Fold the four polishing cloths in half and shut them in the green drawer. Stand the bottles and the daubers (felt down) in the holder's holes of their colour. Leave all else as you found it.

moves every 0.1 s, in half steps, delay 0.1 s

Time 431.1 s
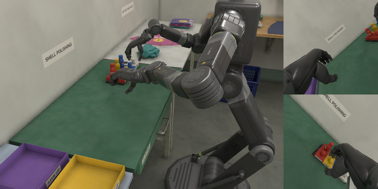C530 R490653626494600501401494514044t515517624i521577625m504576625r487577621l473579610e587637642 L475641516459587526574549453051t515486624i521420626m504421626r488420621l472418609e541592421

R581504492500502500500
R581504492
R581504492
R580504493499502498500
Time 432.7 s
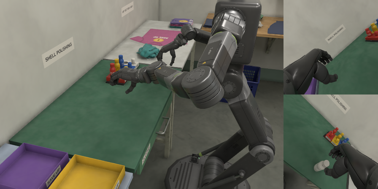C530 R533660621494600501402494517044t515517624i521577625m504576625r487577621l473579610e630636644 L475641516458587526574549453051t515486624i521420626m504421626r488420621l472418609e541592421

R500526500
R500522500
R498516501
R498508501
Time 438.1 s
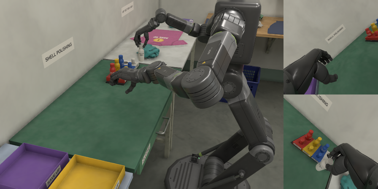C530 R494645663493600502402492520019t516530624i521565625m503564626r488560622l473561609e595625658 L475641516458587526574549453051t515486624i521420626m504421626r488420621l472418609e541592421

R449494545
R448494544500502500500
R446496541
R443498540
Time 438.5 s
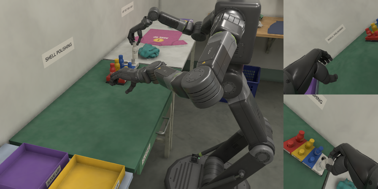C530 R484644672493600502403493521019t516530624i521565625m503564626r488560622l473561609e584622658 L475641516458587526574549453051t515486624i521420626m504421626r488420621l472418609e541592421

R442502536501502502500
R444504535
R448514531t500515495m501494497
R458528524503502500500
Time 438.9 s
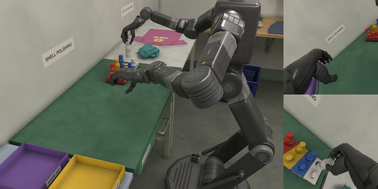C530 R472646679493600502403492522019t516530624i521565625m503564626r488560622l473561609e573617655 L475641516459587526574549453051t515486624i521420626m504421626r488420621l472418609e541592421

R472540516
R485542506
R497536502
R502528499
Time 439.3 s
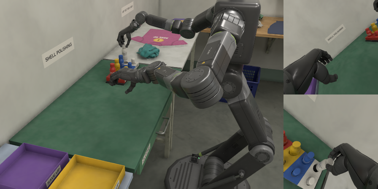C530 R468654681493600503403492523019t516530624i521565625m504565625r488560622l473561609e569617653 L474641516459587526574549453051t515486624i521420626m504421626r488420621l472418609e541592421

R503514500
hold
hold
hold
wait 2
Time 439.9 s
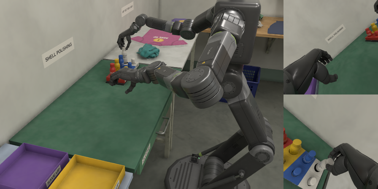C530 R468656681493600503403492523019t516530624i521565625m504564625r488560622l473561609e569618652 L475641516459587526574549453051t515486624i521420626m504421626r488420621l472418609e541592421

hold
hold
hold
R504496499
hold
R504496499
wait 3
R502498499t499514496i500491497
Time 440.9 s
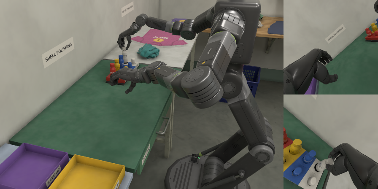C530 R468656681493600503403492523019t516530624i521565625m504564625r488560622l473561609e569618652 L475641516459587526574549453051t515486624i521420626m504421626r488420621l472418609e541592421

R502500496
R502502496
R502502496
R502502499
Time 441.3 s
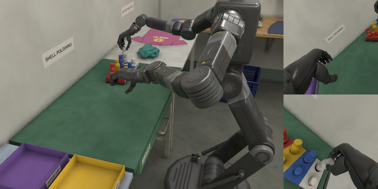C530 R468656680493600503403492523019t514530624i521564625m504564625r488560622l473561609e570618652 L475641516459587526574549453051t515486624i521420626m504421626r488420621l472418609e541592421

R502504499
R503506500t501515495m501494498
R502508499
R502510499
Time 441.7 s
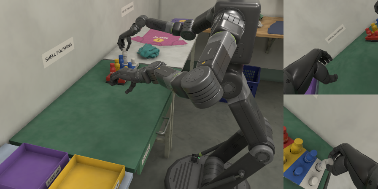C530 R468658680493600503403492523019t514530624i521564625m504565625r488560622l473561609e570619652 L475641516459587526574549453051t515486624i521420626m504421626r488420621l472418609e541592421

R502512499
R503514500
R503514500
R503512500t502515496
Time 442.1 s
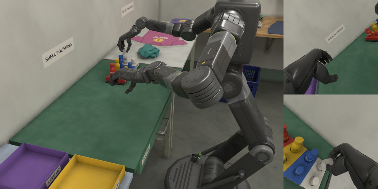C530 R468661680493600503403492523019t514530624i521564625m505565625r488560622l473561609e570620651 L475641516459587526574549453051t515486624i521420626m504421626r488420621l472418609e541592421

R502510499
R502508499
R502506499
hold
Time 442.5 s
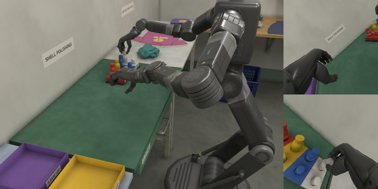C530 R468663680493600503403492523019t515530624i521564625m505565625r488560622l473561609e570620651 L475641516459587526574549453051t515486624i521420626m504421626r488420621l472418609e541592421

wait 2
Rt501508498i499496499m500497499
Rt500499500i500499500m500499500
Ri500501500m500501500r500501500l500501500
R501500502t500499500i500502500m500502500r500502500l500502500
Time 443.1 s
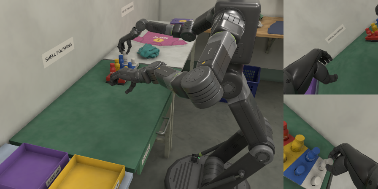C530 R468663680493600503403492523021t515528624i521565625m504565626r488560622l473561609e570620651 L475641516459587526574549453051t515486624i521420626m504421626r488420621l472418609e541592421

Rt500499500i500503500m500503500r500503500l500503500
Rt500497500i500503500m500503500r500504500l500504500
Rt500491500i500508500m500508500r500513500l500512501
Rt500489500i500509500m500510500r500514500l500513501
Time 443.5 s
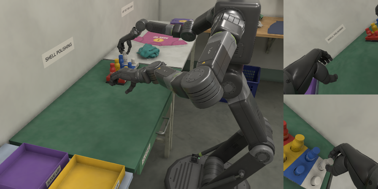C530 R468663680493600503403492523027t515526624i521568625m504568626r487564622l473565609e570620651 L475641516459587526574549453051t515486624i521420626m504421626r488420621l472418609e541592421

Rr500511500l500512500
Ri500504500r500506500
Rm500501500
Rr500501500l500501500
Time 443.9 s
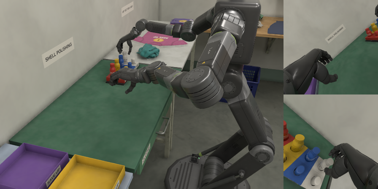C530 R468663680493600503403492523046t515516624i521577625m504578626r487578622l473579609e570620651 L475641516459587526574549453051t515486624i521420626m504421626r488420621l472418609e541592421

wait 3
R503484500t500495500i500506500m500505500r500506500l500505500
R503470500t500489500i500511500m500511500r500511500l500508500
R504452499t500489500i500511500m500511500r500511500l500508500
R511444494
